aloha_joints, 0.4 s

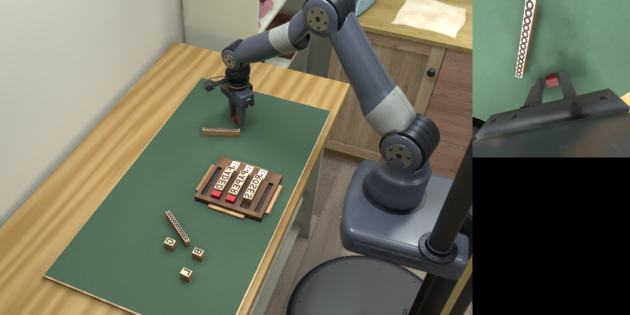R joints 18 50 76 0 54 -70, 549 -160 38, 0 -1 -100, 79 -61 0, 35. Torso joints 528. Base. Camera 151 1019 1079, 23 -68 -70, -94 -33 1
[0.314, 0.867, 1.327, -0.006, 0.946, -1.220, 0.32, 0.528, 0.000, 0.000, 0.000]

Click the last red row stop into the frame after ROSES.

[0.313, 0.867, 1.328, -0.007, 0.945, -1.218, 0.10, 0.528, 0.000, 0.000, 0.000]
